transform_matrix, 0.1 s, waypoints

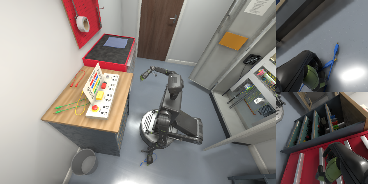R 424 -345 621, 48 10 -87, 16 97 20, 15, tips 17 26 107, 17 68 107, 6 43 74, -10 40 66, -22 39 60. L 8 422 1, 2 0 -100, 35 -94 1, 6, tips 18 -32 105, 18 -63 108, 6 -43 73, -10 -40 65, -21 -39 59. Base. Camera 172 718 1630, 17 -63 -76, -93 -35 8
right matrix: -0.866 0.155 0.475 0.424 0.230 0.968 0.102 -0.345 -0.444 0.198 -0.874 0.621; gripper: 0.015; thumb: 0.017 0.026 0.107; index: 0.017 0.068 0.107; middle: 0.006 0.043 0.074; ring: -0.010 0.040 0.066; little: -0.022 0.039 0.060
left matrix: 0.937 0.348 0.019 0.008 0.348 -0.937 0.002 0.422 0.019 0.005 -1.000 0.001; gripper: 0.006; thumb: 0.018 -0.032 0.105; index: 0.018 -0.063 0.108; middle: 0.006 -0.043 0.073; ring: -0.010 -0.040 0.065; little: -0.021 -0.039 0.059
base: 0.000 0.000 0.000

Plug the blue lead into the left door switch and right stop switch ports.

right matrix: -0.866 0.155 0.476 0.424 0.230 0.968 0.103 -0.345 -0.444 0.199 -0.874 0.621
left matrix: 0.939 0.343 0.024 0.012 0.343 -0.939 -0.003 0.426 0.022 0.011 -1.000 0.003; thumb: 0.018 -0.031 0.106; index: 0.018 -0.061 0.107; middle: 0.006 -0.043 0.074; ring: -0.010 -0.040 0.066
